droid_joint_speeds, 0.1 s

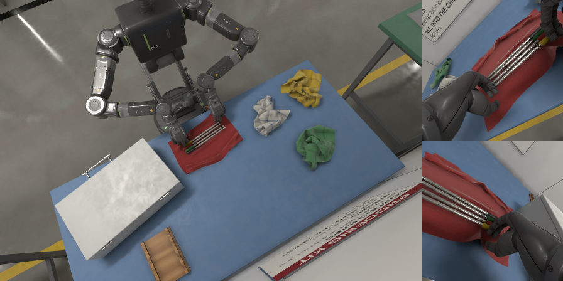R joints 74 38 -85 104 38 -74 72, 527 -123 868, 1 0 -100, 100 0 1, 14, tips 15 32 125, 24 61 125, 6 60 125, -10 40 66, -21 39 60. L joints 78 33 -92 109 38 -79 83, 492 85 865, 0 1 -100, -100 -1 0, 14, tips 15 -32 124, 24 -61 125, 6 -61 125, -10 -40 66, -22 -39 59. Torso joints 286. Base. Camera 1054 -152 2019, -36 12 -92, 46 88 -6

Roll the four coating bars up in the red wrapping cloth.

[0.00, 0.00, 0.00, 0.00, 0.00, 0.00, 0.00, 0.83, 0.000, 0.000, 0.000, 0.000, 0.000, 0.000, 0.000, 0.000, 0.000, 0.000, 0.000, 0.000, 0.000, 0.000, 0.000, 0.00, 0.00, 0.00, 0.00, 0.00, 0.00, 0.00, 0.85, 0.000, 0.000, 0.000, 0.000, 0.000, 0.000, 0.000, 0.000, 0.000, 0.000, 0.000, 0.000, 0.000, 0.000, 0.000, 0.000, 0.000, 0.000, 0.00]
